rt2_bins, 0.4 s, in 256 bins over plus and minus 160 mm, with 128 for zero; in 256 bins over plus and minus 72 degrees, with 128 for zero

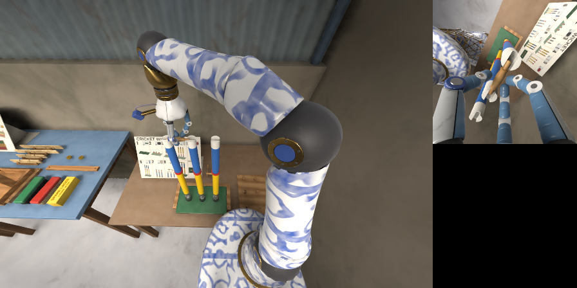R 370 292 566, 0 0 -100, 100 -1 0, 20, tips 0 -34 147, 9 5 147, -9 5 147. Base. Camera 18 153 917, 66 2 -75, 2 -100 0

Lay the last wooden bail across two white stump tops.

0 148 116 148 128 128 142 219 128 128 128 128 128 128 128 128 128 128 128 128
